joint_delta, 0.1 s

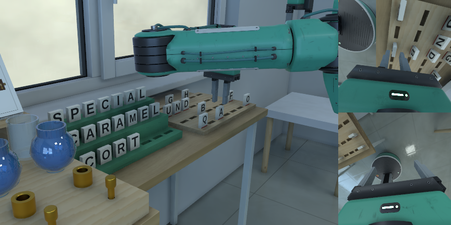R joints 115 53 -89 117 -67 101 -114, 467 -237 265, 0 0 -100, 0 -100 0, 110. L joints 83 48 -86 124 85 -91 -2, 465 181 52, 0 0 -100, 98 22 0, 28. Torso joints 475. Base. Camera -266 1002 369, 73 -60 -32, -63 -78 2

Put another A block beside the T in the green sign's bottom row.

L494499497498492504500500 B500500500
